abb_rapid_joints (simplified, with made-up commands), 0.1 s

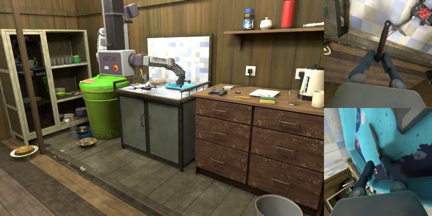R joints 82 39 62 55 11 -23 -13, 587 -256 729, 55 47 -69, -41 -57 -72, 16. L joints 161 23 25 135 33 -31 0, 289 202 888, 0 0 -100, 0 -100 0, 14. Torso joints 522. Base. Camera -1394 -1492 1200, 77 57 -28, 59 -81 -3
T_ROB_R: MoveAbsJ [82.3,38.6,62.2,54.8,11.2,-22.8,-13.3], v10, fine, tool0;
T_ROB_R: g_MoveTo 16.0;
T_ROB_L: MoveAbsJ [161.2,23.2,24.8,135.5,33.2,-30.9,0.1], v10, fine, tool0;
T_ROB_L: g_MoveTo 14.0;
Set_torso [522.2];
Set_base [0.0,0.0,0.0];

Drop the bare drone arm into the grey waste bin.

T_ROB_R: MoveAbsJ [86.8,44.1,61.3,62.7,13.3,-21.2,-13.7], v400, fine, tool0;
T_ROB_R: g_MoveTo 30.0;
T_ROB_L: g_MoveTo 0.0;
Set_base [-0.1,0.2,0.0];
